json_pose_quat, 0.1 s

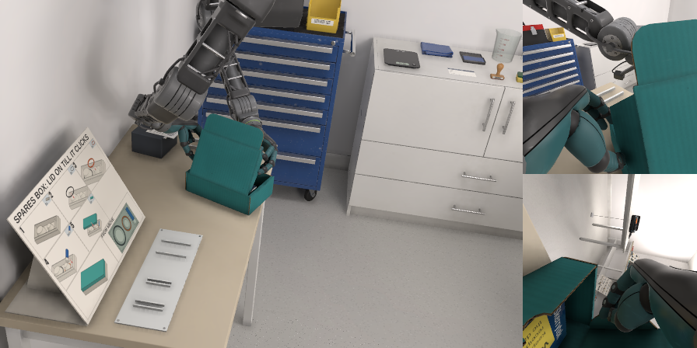R -30 83 100, 44 76 -48, -87 50 -1, 0, tips 9 47 121, 21 41 120, 3 60 127, -10 43 56. L 124 -50 94, -42 26 -87, 67 74 -10, 45, tips 16 -18 124, 24 -78 125, 6 -77 125, -10 -40 66. Base. Camera 351 1560 1017, -22 -83 -52, -97 21 9
{"right": {"position": [-0.030, 0.083, 0.100], "rotation": [0.443, -0.435, 0.743, 0.251], "gripper": 0.000, "thumb": [0.009, 0.047, 0.121], "index": [0.021, 0.041, 0.120], "middle": [0.003, 0.060, 0.127], "ring": [-0.010, 0.043, 0.056]}, "left": {"position": [0.124, -0.050, 0.094], "rotation": [0.254, -0.359, -0.897, -0.046], "gripper": 0.045, "thumb": [0.016, -0.018, 0.124], "index": [0.024, -0.078, 0.125], "middle": [0.006, -0.077, 0.125], "ring": [-0.010, -0.040, 0.066]}, "base": [0.000, 0.000, 0.000]}

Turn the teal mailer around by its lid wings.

{"right": {"position": [-0.029, 0.079, 0.095], "rotation": [0.441, -0.437, 0.744, 0.246], "thumb": [0.019, 0.067, 0.112], "index": [0.020, 0.038, 0.119], "middle": [0.005, 0.037, 0.115]}, "left": {"position": [0.122, -0.049, 0.092], "rotation": [0.254, -0.358, -0.897, -0.044], "gripper": 0.043, "thumb": [0.019, -0.020, 0.124], "ring": [-0.010, -0.041, 0.065]}}
